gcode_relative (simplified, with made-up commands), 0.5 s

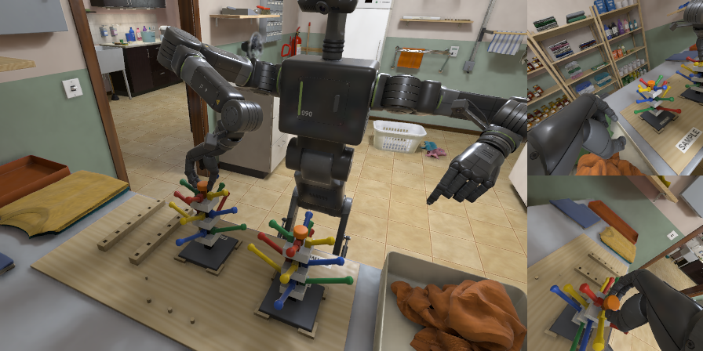R 442 -199 248, 1 -2 -100, 0 -100 2, 22, tips 16 29 124, 23 66 125, 6 65 125, -10 43 56, -22 42 51. L 361 325 313, 15 -39 -91, -93 26 -26, 18, tips 15 -24 124, 16 -70 125, 6 -44 74, -10 -40 66, -22 -39 60. Base. Camera 959 189 644, -80 -34 -50, -40 92 2

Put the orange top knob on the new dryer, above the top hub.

T1 G91 G1 X0.4 Y-0.8 Z1.0 A1.0 B0.7 C0.7 S25.8
T1 M100 (thumb) -4.6 -40.0 17.4
T1 M100 (index) 2.8 21.5 7.1
T1 M100 (middle) 0.6 21.1 9.1
T2 G91 G1 X0.0 Y0.0 Z0.0 A0.0 B0.0 C0.0 S17.6
